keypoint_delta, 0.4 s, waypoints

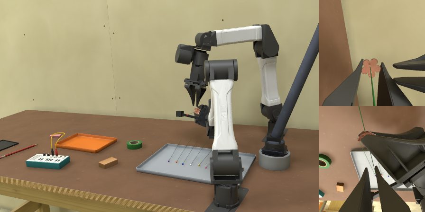R 126 316 1292, -22 96 -17, 92 14 -37, 12. L 134 355 1323, -7 4 100, 41 -91 7, 27. Camera 483, -1 24 97, 100 5 0

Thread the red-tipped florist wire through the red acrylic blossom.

R524505556505503509497502513 L500500500498504499502496500
